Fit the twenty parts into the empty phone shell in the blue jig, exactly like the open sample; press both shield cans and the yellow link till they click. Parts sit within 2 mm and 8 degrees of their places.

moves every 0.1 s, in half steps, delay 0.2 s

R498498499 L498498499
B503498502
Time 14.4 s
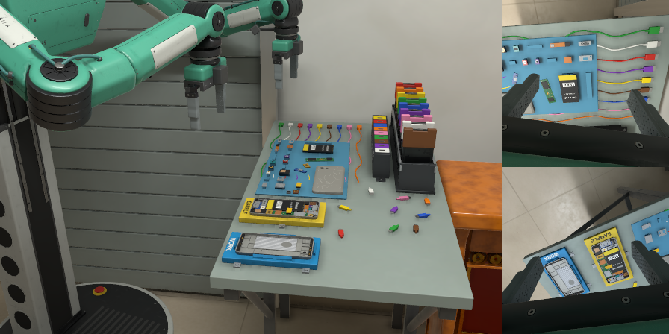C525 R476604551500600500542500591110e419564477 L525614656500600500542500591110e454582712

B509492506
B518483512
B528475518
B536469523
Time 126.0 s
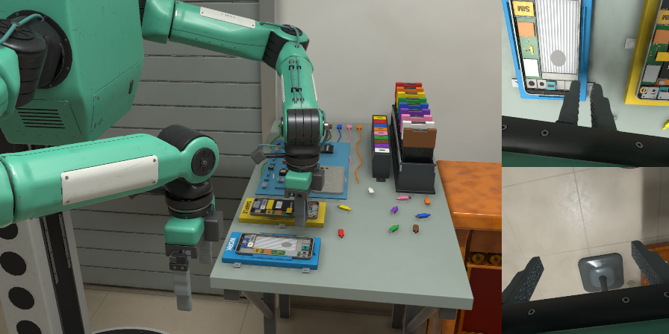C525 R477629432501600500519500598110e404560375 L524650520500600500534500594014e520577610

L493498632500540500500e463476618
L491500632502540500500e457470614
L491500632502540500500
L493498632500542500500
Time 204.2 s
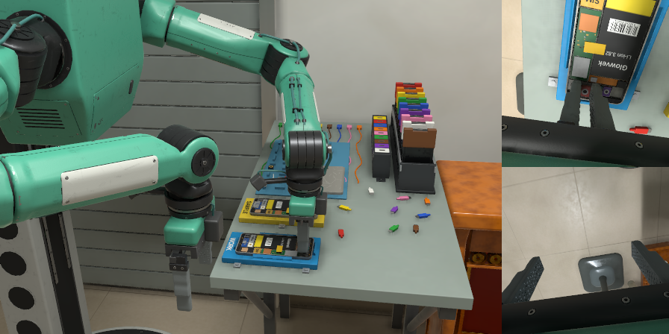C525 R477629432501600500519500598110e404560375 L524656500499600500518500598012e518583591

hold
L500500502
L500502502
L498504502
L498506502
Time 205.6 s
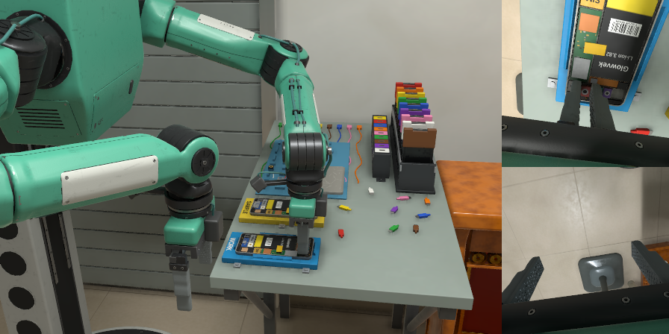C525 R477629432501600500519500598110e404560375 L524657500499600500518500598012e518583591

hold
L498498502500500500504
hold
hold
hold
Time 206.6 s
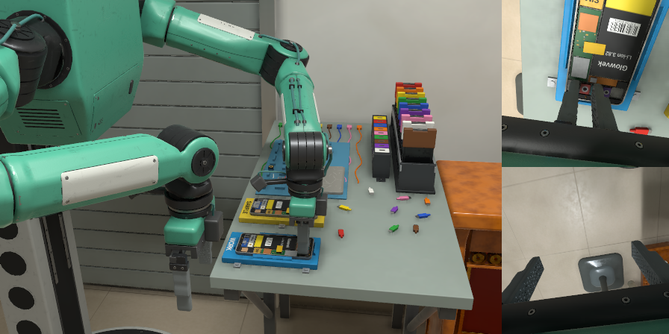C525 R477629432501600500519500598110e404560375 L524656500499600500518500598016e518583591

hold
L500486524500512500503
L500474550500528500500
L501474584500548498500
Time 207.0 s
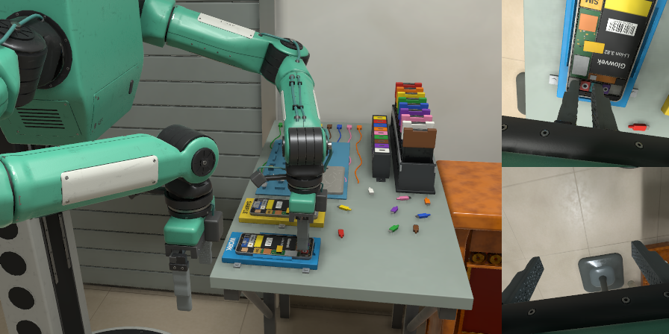C525 R477629432501600500519500598110e404560375 L524654500499600500518500598016e519582591

L501482610500564500500e505468600
L503490626500574500500e497466616
L503494630500578500500e489466618
L501498632500580500500e479468618
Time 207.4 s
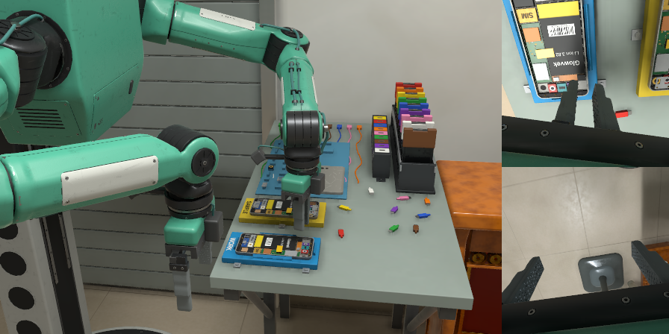C525 R477629432501600500519500598110e404560375 L524650516500600500549500587019e520577607

L501498632500580500500e471468616
L503500634502578500500e463468614
L503504630502576500500e457470606
L501512616502570502500
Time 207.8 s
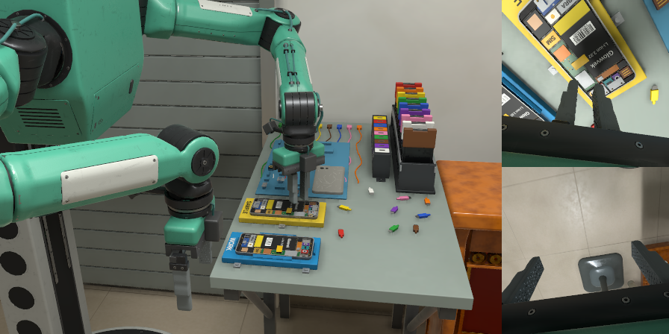C525 R477629432501600500519500598110e404560375 L524649544500600500589500546019e516570633

L501522596500558502500
L499536566500540500500
L500542540502524500500
L500528518502512500500
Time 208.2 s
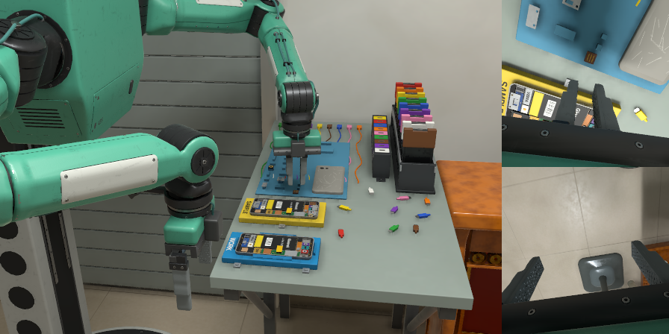C525 R477629433501600500519500598110e404560375 L525652568499600500600501497019e506565653

hold
hold
hold
hold
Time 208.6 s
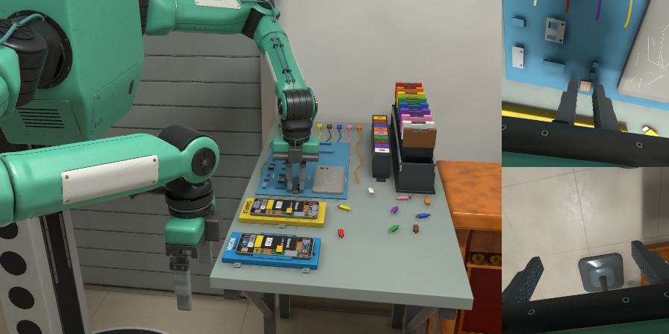C525 R477629432500600500519500598110e404560375 L525658573499600501599501486019e504567656

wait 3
L498500500
L498504498
L498508500
L498510502
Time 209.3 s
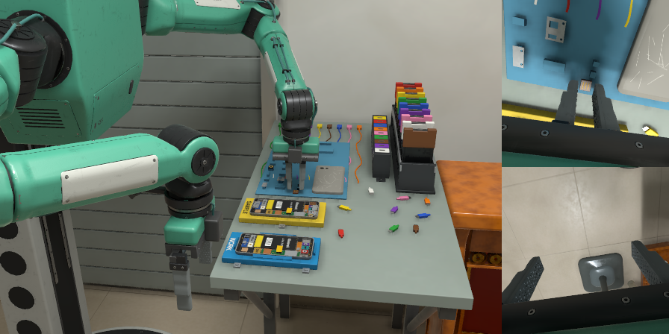C525 R477629433501600500519500598110e404560375 L525658573500600501599501486019e504567655

L498510502
L498508502
hold
hold
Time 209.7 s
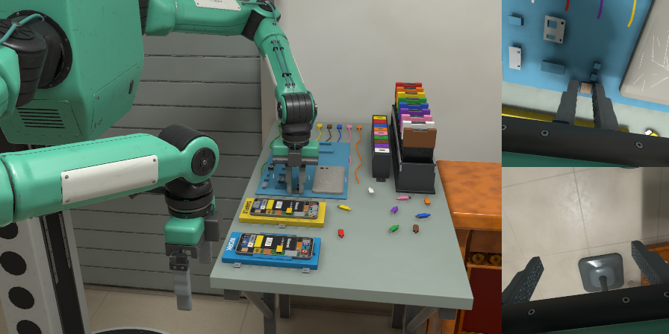C525 R477629432501600500519500598110e404560375 L525661573499600501599501486019e504568655

L500498500
hold
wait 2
L498498502498502500497
hold
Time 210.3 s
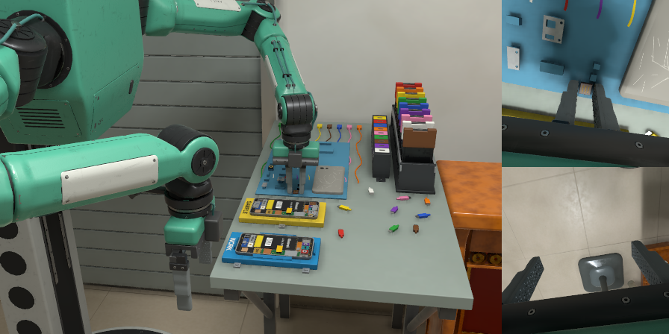C525 R477629432501600500519500598110e404560375 L525661573499600501599501486019e504569655

L498500502500500500500
L498500500500500500497
hold
L498498502500500500497
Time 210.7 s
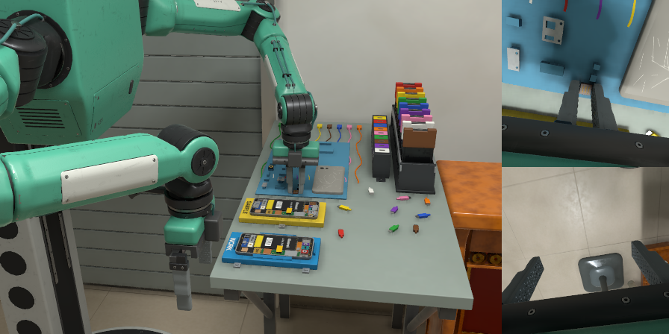C525 R477629433501600500519500598110e404560375 L525661573499600500599501485013e504569655

L498498502
hold
L498498500500500498496
L498498500500500498508
hold
L500500502
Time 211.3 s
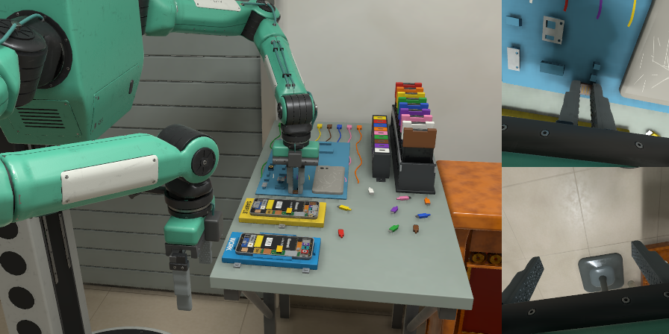C525 R477629432501600500519500598110e404560375 L525661573500600500599500485013e504569655

hold
hold
hold
L498486502
L498474498
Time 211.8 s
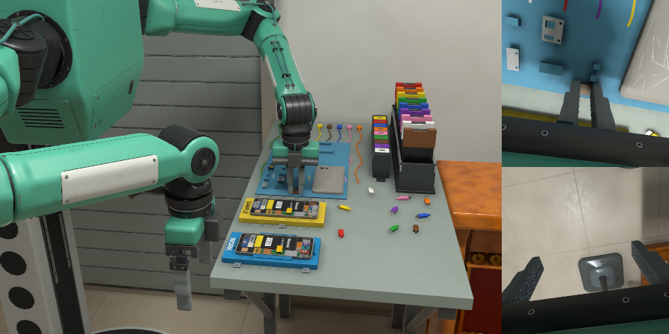C525 R477629432501600500519500598110e404560375 L525661573500600500599500485013e504569655

L498462482e512480488
L498454462
L501458432
L501470408500502502500
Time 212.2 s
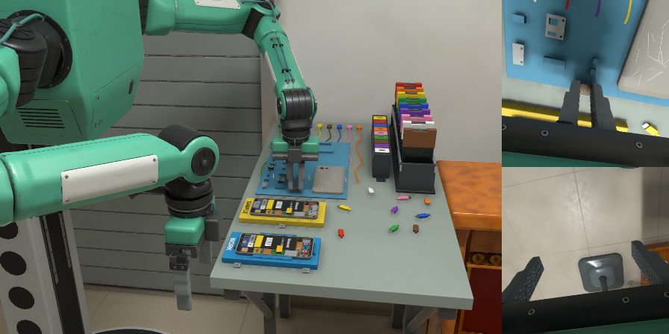C525 R477629433501600500519500598110e404560375 L525656571500600500599500485013e505566655

L499482394
L499490390500502500500e545508400
L499496390e541506394
L499498390
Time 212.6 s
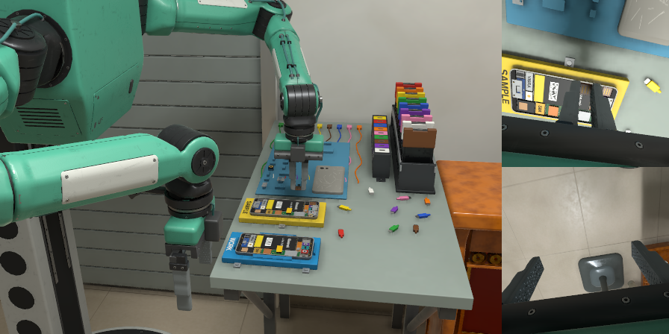C525 R477629432500600500519500598110e404560375 L526650554499600501599501485013e513566640

L499500390498502500500
L501502392
L501508406500502498500
L499514422
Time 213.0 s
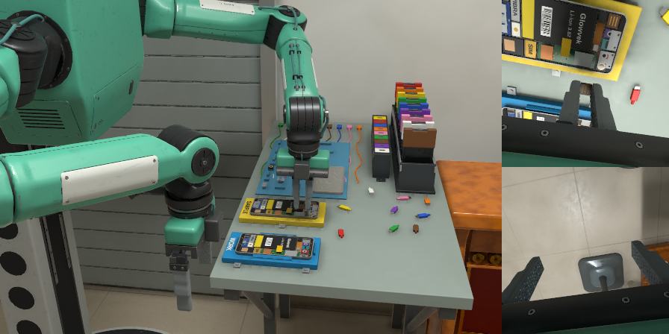C525 R477629432501600500519500598110e404560375 L526650530499600501599501483013e521568618

L499524446
L498528470
L500520490e498508484
hold
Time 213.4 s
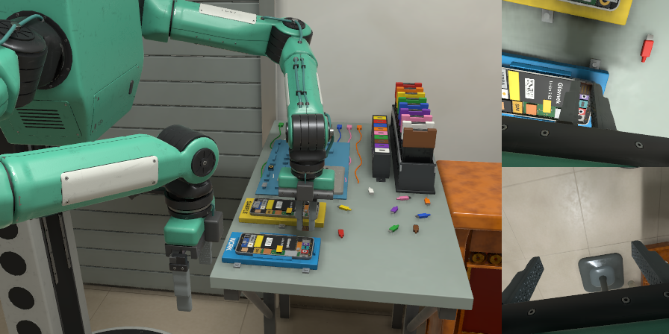C525 R477629432501600500519500598110e404560375 L526653512500600502598501482013e522573600

hold
hold
hold
hold
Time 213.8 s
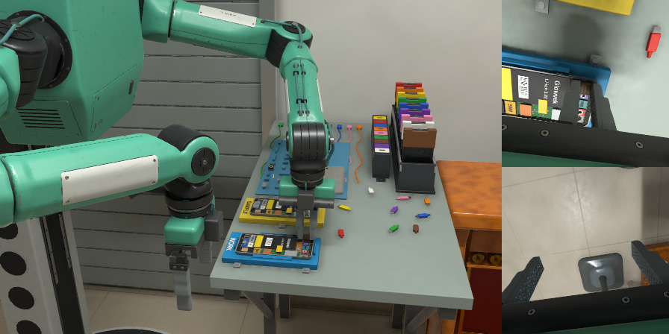C525 R477629432501600500519500598110e404560375 L526656510500600501598500482013e521574598

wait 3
L498502502
L498504502
L498506502
hold
hold
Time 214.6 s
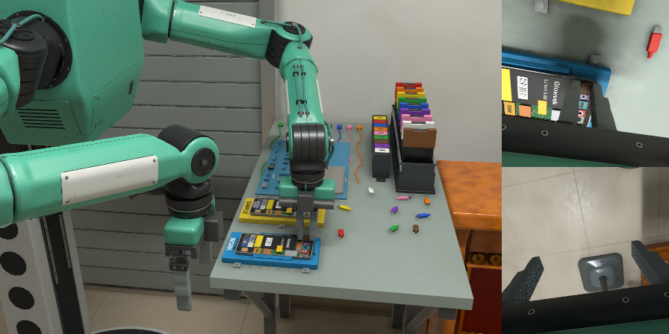C525 R477629432501600500519500598110e404560375 L526657510500600501598500482013e521574598

hold
L498500502498500500510
L500500502498500500504
hold
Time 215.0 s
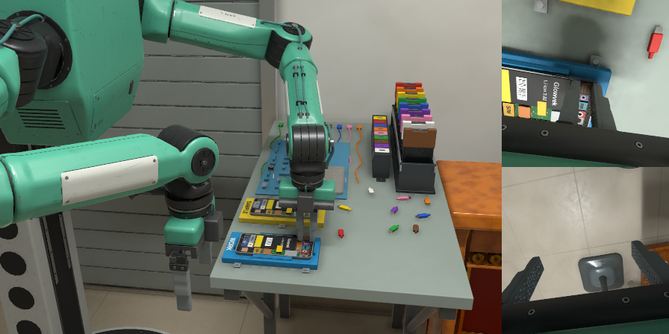C525 R477629432501600500519500598110e404560375 L526657510500600501598500482017e521574598

hold
L498490502
L498478502
L498478502
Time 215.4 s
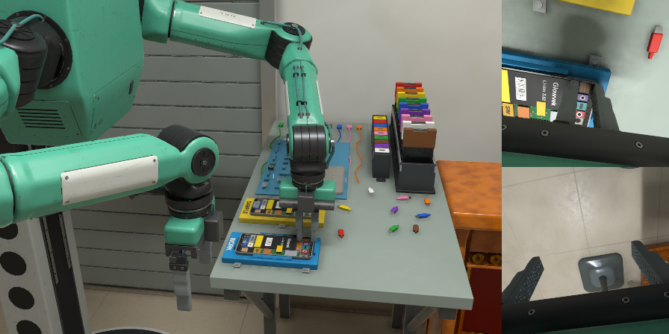C525 R477629432501600500519500598110e404560375 L526657510500600500598500482017e521575599

L498488502
hold
hold
L496486524500490500500
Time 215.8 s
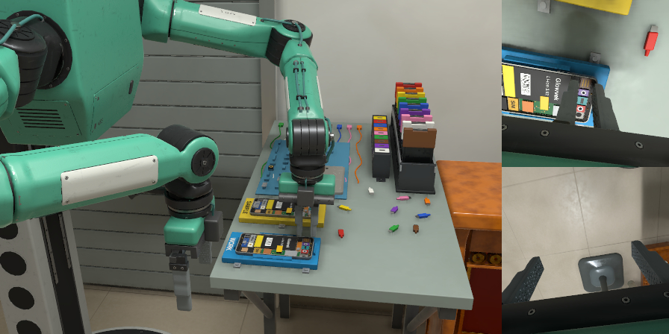C525 R477629432501600500519500598110e404560375 L526654510500600500598500482017e522573599

L492476548500480500500
L487478582500466500500
L481484608500454500500e489488600
L479490622500446500500e481486614
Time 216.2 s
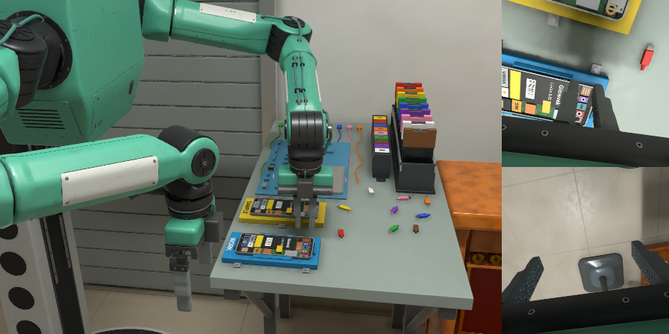C525 R477629432501600500519500598110e404560375 L525651517500600500600500492017e522572604

L479494626500442500500
L477498628500442502500
L477498628500442502500
L477500630502442500500e443490615
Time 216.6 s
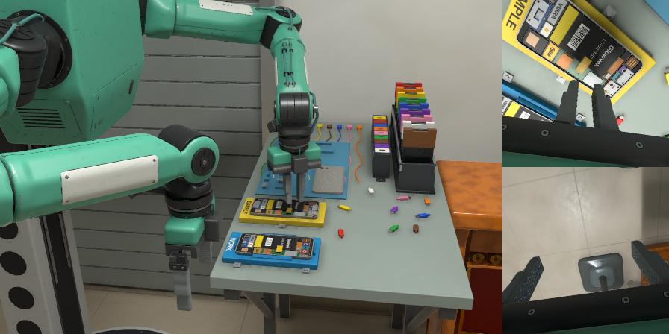C525 R477629432501600500519500598110e404560375 L521649543500600500595500533017e517570628

L479500630502442500500
L479500628500444502500
L479500628500444500500
L479500628500442500500
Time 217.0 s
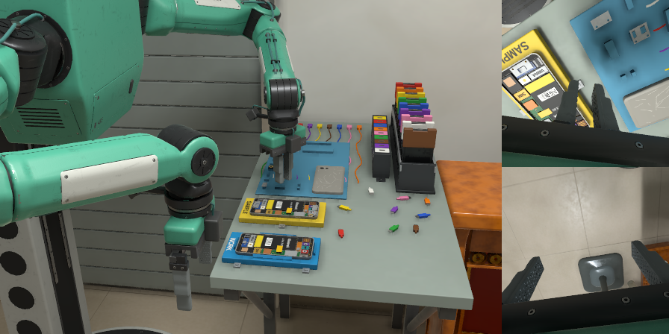C525 R477629432501600500519500598110e404559375 L517649570500600500572500569017e505568654

L479502624500444500500e407472587
L481510610500450500500
L485518592502458500500
L487530564502472502500
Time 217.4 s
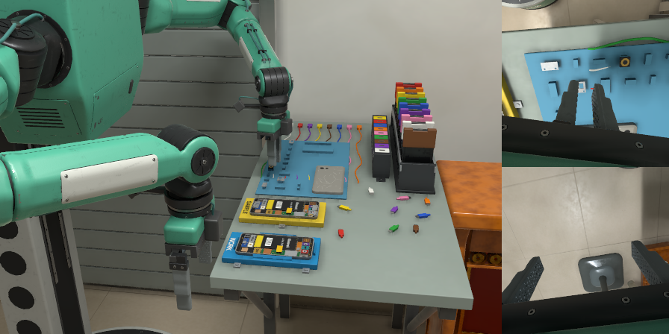C525 R477629433501600500519500598110e404560375 L512650596500600500538500592017e485564676

L494536538500484500500
L496524516500492500500
L498508504
hold
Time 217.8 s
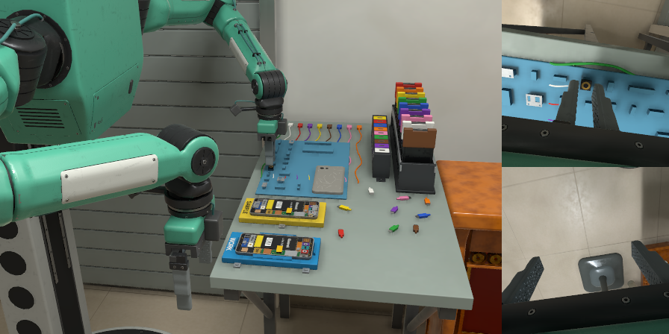C525 R477629433500600500519500598110e404560375 L510657608500600500520500598017e473563684

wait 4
L498498498
hold
hold
hold
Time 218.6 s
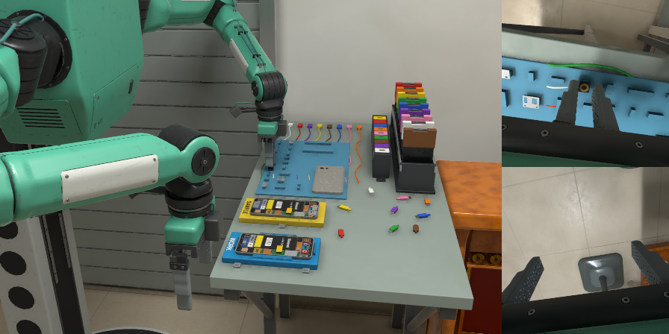C525 R477629433501600500519500598110e404560375 L510657608500600500520500598017e473563684

L498502500
L498504500
L498506500
L500508500
L498508500
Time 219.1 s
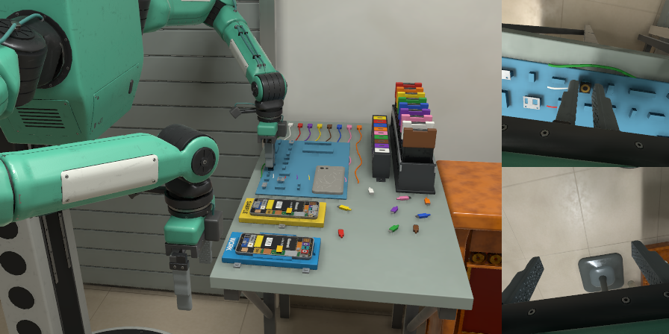C525 R477629433500600500519500598110e404560375 L510657608500600500520500598017e474563684

L498506500
hold
hold
hold
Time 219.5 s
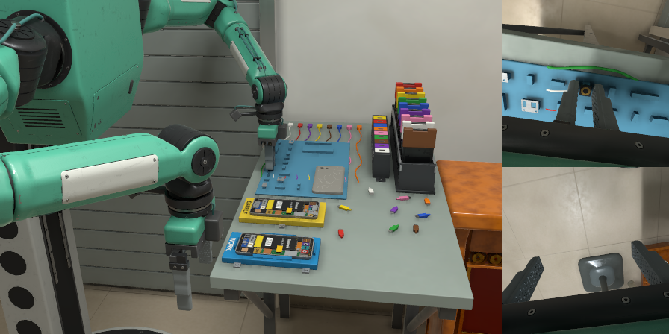C525 R477629433500600500519500598110e404560375 L510659608500600500520500598017e474564683

L498498502500502500497
hold
L498498500500500500497
hold
hold
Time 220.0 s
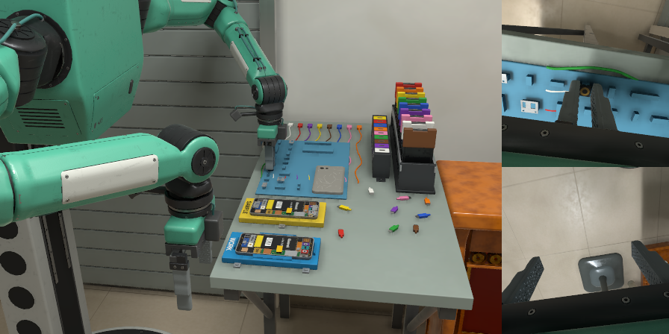C525 R477629433501600500519500598110e404560375 L510659608500600500520500598014e474564683

hold
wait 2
L500488502
L500476498
L500466480
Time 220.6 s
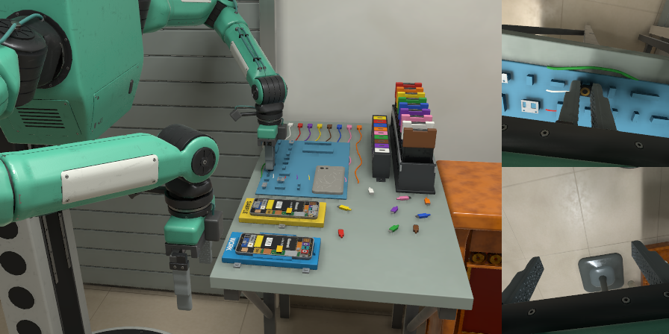C525 R477629433500600500519500598110e404560375 L510659608499600500520500598013e474564683

L502462454
L509466422
L511476396e585516437
L511484378e597522419
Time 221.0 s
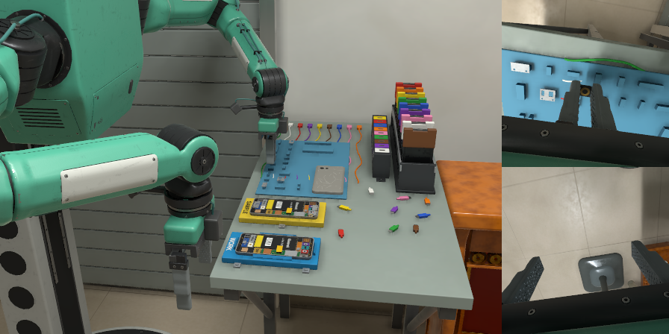C525 R477629433501600500519500598110e404560375 L511652602500600500520500598013e476563682

L511492374500498500500e595530405
L511496374e589530397
L511498374e581526391
L513498374e571526387
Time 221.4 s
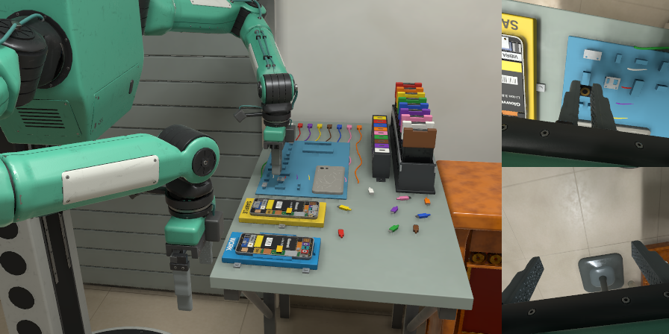C525 R477629432500600500519500598110e404560375 L514650576499600501519500598013e495568666

L513498374e561528383
L513498374e553522381
L511498374498498498500e545516378
L511498374
